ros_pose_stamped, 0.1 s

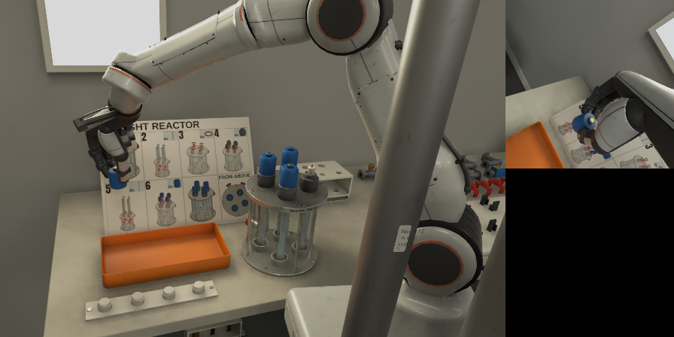R 509 532 202, 14 -15 -98, 78 62 2, 29, tips 21 41 176, 34 91 178, 9 91 177, -15 61 80, -31 59 72. Base. Camera -405 374 642, 89 -16 -42, -15 -99 7
pose: {position: {x: 0.5087, y: 0.5323, z: 0.2016}, orientation: {x: 0.434, y: 0.895, z: -0.037, w: 0.093}}
gripper: {position: 0.0289}
thumb: {thumb_x: 0.0213, thumb_y: 0.0407, thumb_z: 0.1763}
index: {index_x: 0.0343, index_y: 0.0911, index_z: 0.1780}
middle: {middle_x: 0.0088, middle_y: 0.0907, middle_z: 0.1773}
ring: {ring_x: -0.0147, ring_y: 0.0609, ring_z: 0.0796}
little: {little_x: -0.0312, little_y: 0.0593, little_z: 0.0724}
base: {forward: 0.0000, left: 0.0000, turn_left: 0.000}

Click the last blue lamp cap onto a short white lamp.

pose: {position: {x: 0.5004, y: 0.4837, z: 0.2226}, orientation: {x: 0.475, y: 0.874, z: -0.050, w: 0.090}}
gripper: {position: 0.0144}
thumb: {thumb_x: 0.0254, thumb_y: 0.0812, thumb_z: 0.1612}
index: {index_x: 0.0308, index_y: 0.0702, index_z: 0.1710}
middle: {middle_x: 0.0080, middle_y: 0.0718, middle_z: 0.1693}
ring: {ring_x: -0.0150, ring_y: 0.0613, ring_z: 0.0792}
little: {little_x: -0.0306, little_y: 0.0593, little_z: 0.0724}
